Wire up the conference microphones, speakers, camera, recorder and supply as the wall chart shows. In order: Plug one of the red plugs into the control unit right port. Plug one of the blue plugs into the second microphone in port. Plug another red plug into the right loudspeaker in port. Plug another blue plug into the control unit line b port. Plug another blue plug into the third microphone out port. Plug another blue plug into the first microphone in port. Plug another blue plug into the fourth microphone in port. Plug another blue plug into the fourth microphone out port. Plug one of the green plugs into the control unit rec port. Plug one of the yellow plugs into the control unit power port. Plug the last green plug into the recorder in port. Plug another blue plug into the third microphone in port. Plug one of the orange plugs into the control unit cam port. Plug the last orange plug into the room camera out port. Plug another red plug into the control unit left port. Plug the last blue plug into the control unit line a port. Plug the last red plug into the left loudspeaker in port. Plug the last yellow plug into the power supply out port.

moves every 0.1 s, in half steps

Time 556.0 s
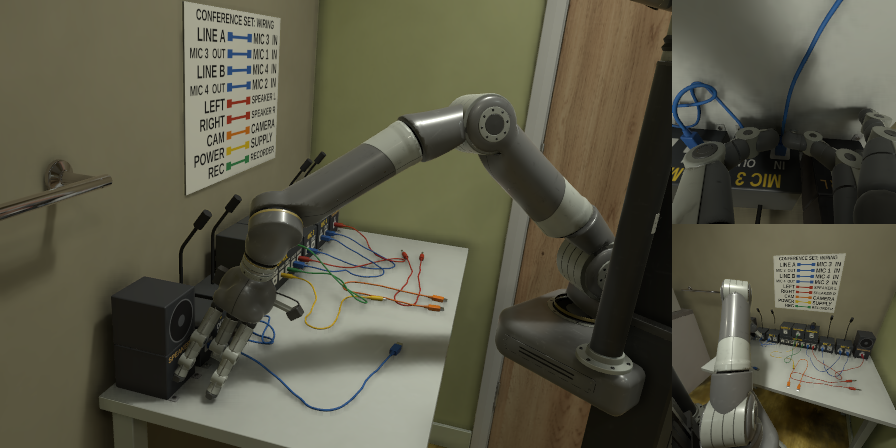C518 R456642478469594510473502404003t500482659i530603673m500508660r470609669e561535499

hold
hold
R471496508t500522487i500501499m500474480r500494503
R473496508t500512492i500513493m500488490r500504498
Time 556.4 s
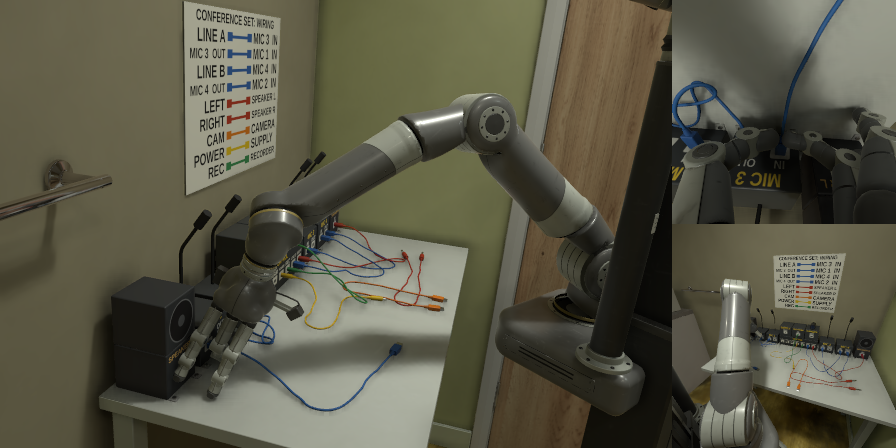C518 R456642478469594510474502404002t500482659i530598675m500507660r470608669e562535499

R477498507500496502500t500500497i500520488m500506498r500506496
R483498506500498502500t500495499i500521487m500513500r500506496
R490498502498498500500i500516489m500514501r500510492
R496498501498500498500t500494500i500510492m500514502r500511492
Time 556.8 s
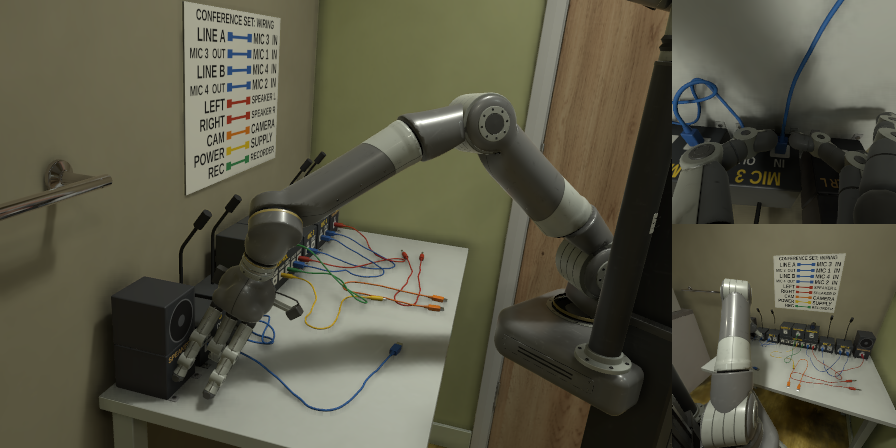C518 R455642478469594511474503403016t500479657i530621660m500519659r470613666e562535499

R502496500t500495500m500507501r500511492
R509490497498502500500t500496500m500501500r500512490
R512480498t500499500m500498500r500510491
R514470498500504500500t500501501i500501499r500504496
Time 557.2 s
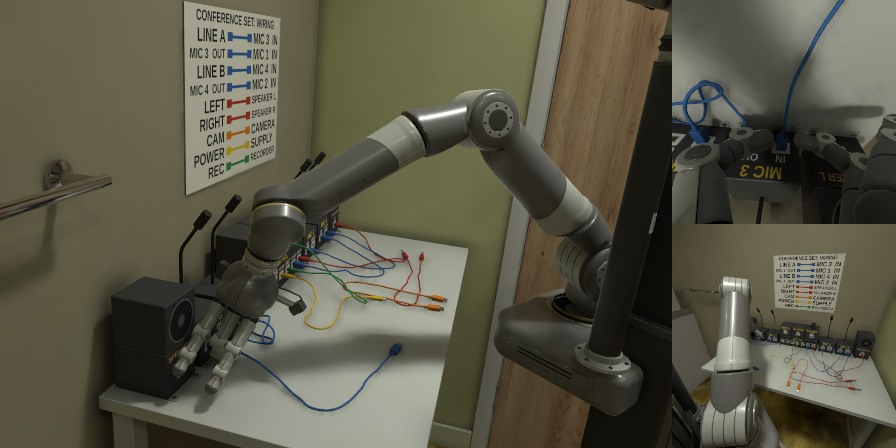C518 R457639477469594511473502404023t500476657i530624658m500522660r470626655e563533499

R522464501500508500500r500499500
R531464507500514500500r500499501
R544466517498524498500t500501500r500502498
R555472526498536498500r500503498
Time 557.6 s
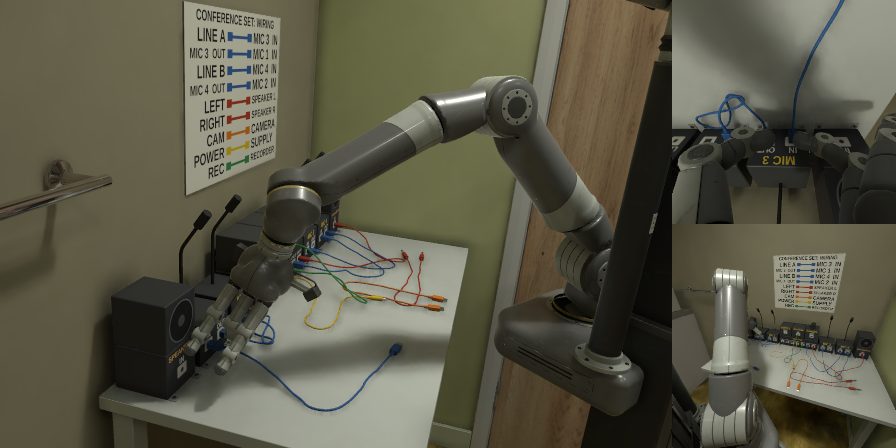C518 R465631480471595515459502409021t500477658i530623658m500521660r470623658e570527499

R565482536500546498500r500502498
R572488543498554498500r500501499
R572494549498560498500
R573496553498562498500
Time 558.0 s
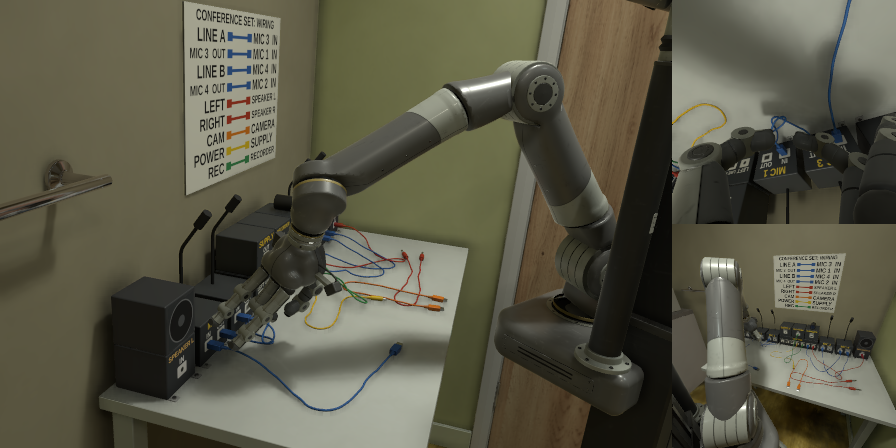C518 R481629490480595524425501434021t500477658i530623658m500521660r470625657e579520498

R571498553498562498500
R571498555499562496500
R570498557499564496500
R569498555498562498500
